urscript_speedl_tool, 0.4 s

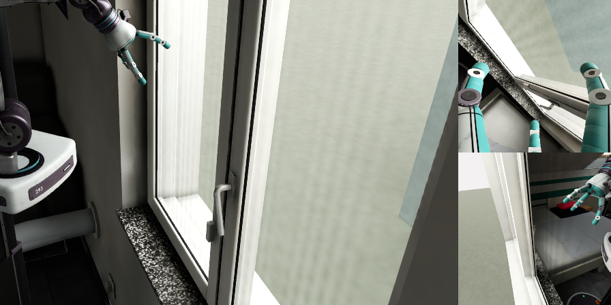R -172 470 1227, 59 77 22, 70 -36 -62, 119, tips 0 -69 123, 59 34 123, -59 34 123. Camera 1166, 4 50 87, 100 -7 0

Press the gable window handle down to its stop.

speedl(in_tool([-0.186, 0.090, 0.112, -0.44, -0.01, 0.29]), a=5)
rq_move(0)
set_thumb([0.000, 0.000, 0.000])
set_index([0.000, 0.000, 0.000])
set_middle([0.000, 0.000, 0.000])
